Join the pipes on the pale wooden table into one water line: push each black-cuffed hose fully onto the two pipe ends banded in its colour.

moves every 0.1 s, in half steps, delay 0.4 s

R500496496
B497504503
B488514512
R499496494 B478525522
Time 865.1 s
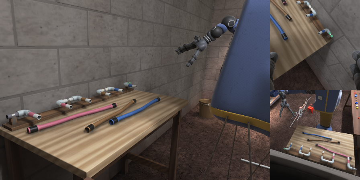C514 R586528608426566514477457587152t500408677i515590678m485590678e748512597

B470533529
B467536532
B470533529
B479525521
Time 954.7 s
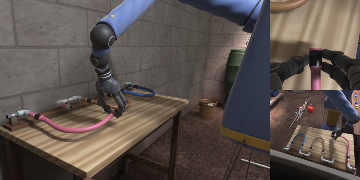C514 R477583468518594529594492468020t500479675i515521678m485522678e531435498

R438500525500444502500e504518526
R436498522500444502500e505524533
R434500520500442502500e504534541
R432500518500442502500e506534541
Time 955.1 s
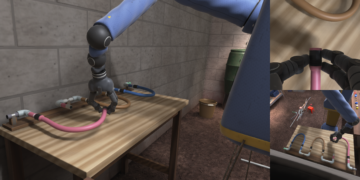C514 R464583476504594535599492508020t500479675i515521678m485522678e530437499

R432500516500444502500e505524529
R430498514500444502500
R433498510500446502500
R445498509500456502500e502520520
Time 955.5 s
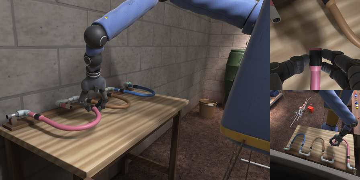C514 R450583481490594533587492548020t500479675i515521678m485522678e531441505

R459498506500468502500e503534530
R478498502500480502500e504528526
hold
R500496496
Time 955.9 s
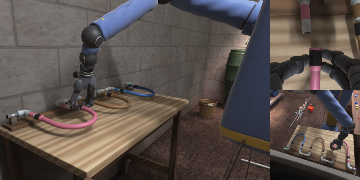C514 R435584485478594527562492578020t500479675i515521678m485522678e532443509

hold
R500498498500502500500
R496502498500504500500
R492504497
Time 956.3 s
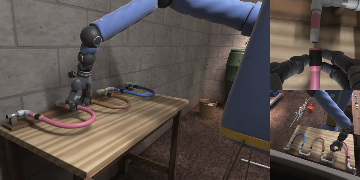C514 R431584486474593524552493585020t500479675i515521678m485522678e533447513

R492506495502504502500
R492504495502506502500
R492502497502506502500
R490500503
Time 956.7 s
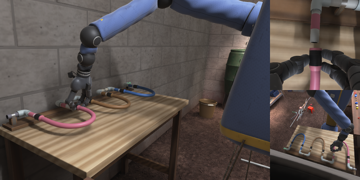C514 R430584486474593524553493584020t500479675i515521678m485522678e533447513

R490498505t500522491i500480492m500479492
R491496505
R492496503
R490498503
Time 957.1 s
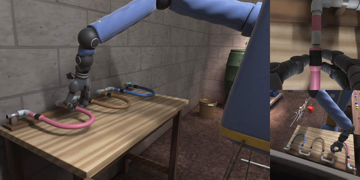C514 R428585485474593526556493582020t500479675i515521678m485522678e531449511

R490498503
R490498503
R490496505
R487496507
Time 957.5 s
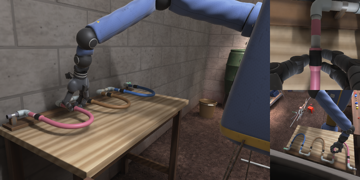C514 R426585487474593526556493582020t500479676i515521678m485522678e531450511

R488498505
R488498505
R487496507
R485498509e495522506
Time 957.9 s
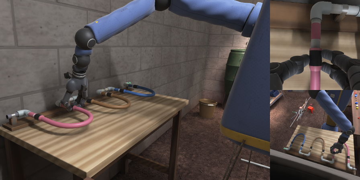C514 R424585488474593526556493582020t500479676i515521678m485522678e530451510

R481498510t500523490i500481493m500481493e495528508
R481498510e495524506
R481496508e496520502
R479496512e496520502
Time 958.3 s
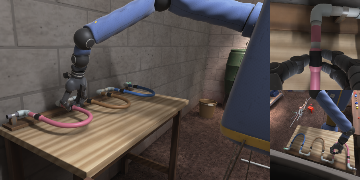C514 R423585489474593526556493582020t500479675i515521678m485522678e530452510

R474496516e496520502
R472496518
R500498498500500500500
R500498498502500502500
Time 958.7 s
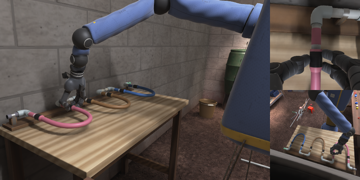C514 R422586489475593526556492583020t500480675i515522678m485523678e530455511

hold
hold
hold
hold
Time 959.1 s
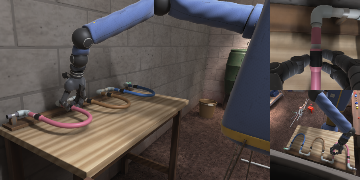C514 R422585489475593526556492582020t500480675i515522678m485523678e530457512

R500496498500500502500
R504496496
R504496496
R504496496
hold
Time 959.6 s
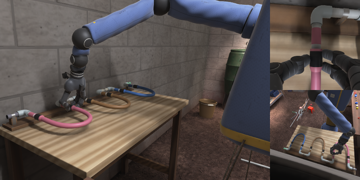C514 R422586489474593526556492582020t500480675i515522678m485523678e530456512

hold
Rt500512496i500490497m500490497
R502496498t500501500i500499500m500499500
Rt500499500i500501500m500501500
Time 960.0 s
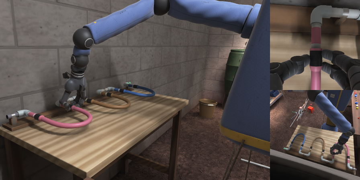C514 R422585489473593526556493582020t500480675i515522678m485523678e530455513

Rt500498500i500503500m500503500
Rt500497499i500504499m500503499
Rt500491500i500508500m500507500
R500498498t500486500i500511500m500511500
Rt500488501m500509500
Rm500505500
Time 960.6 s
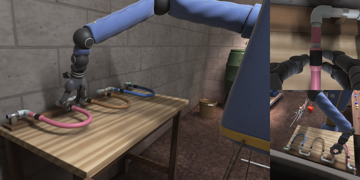C514 R423585489473593526556493582025t500477676i515525678m485526679e530455513

R502490498
R505470494
R511444489
R522424482
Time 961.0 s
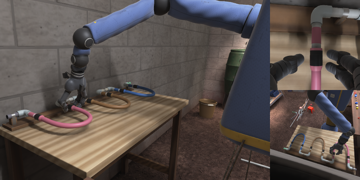C514 R423585489474593526556493582048t500464676i515535678m485535678e530456513

R534414475e522442502
R549414468e528434502
R560420461
R568428458
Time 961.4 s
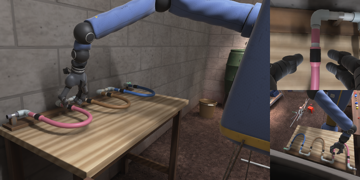C514 R424578488473593526556493582050t500463677i515536678m485536678e532452513

R570436456
R566444460
R555454465
R543466474
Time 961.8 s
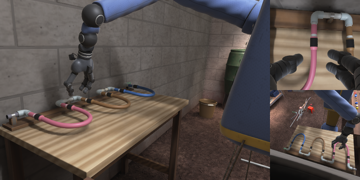C514 R435561481473593526556493582050t500463677i515536678m485536678e538437515

R528476482
R513488489
hold
hold
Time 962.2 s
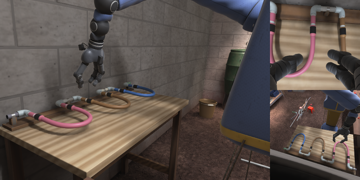C514 R448550473473592526556493582050t500463677i515536678m485536678e545427516

hold
hold
hold
hold
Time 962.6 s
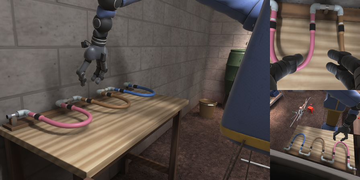C514 R450548472473593526556493582050t500463677i515536678m485536678e546425516

hold
hold
hold
hold
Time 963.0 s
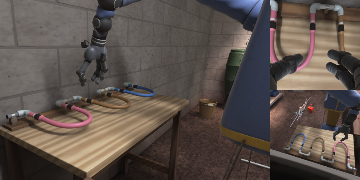C514 R450548472474593526556493582050t500463677i515536678m485536678e546425516

hold
hold
hold
hold
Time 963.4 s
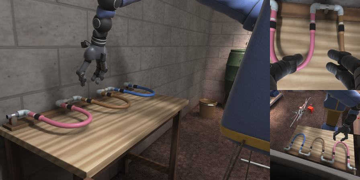C514 R450548472474593526556493582050t500463677i515536678m485536678e546425516

done
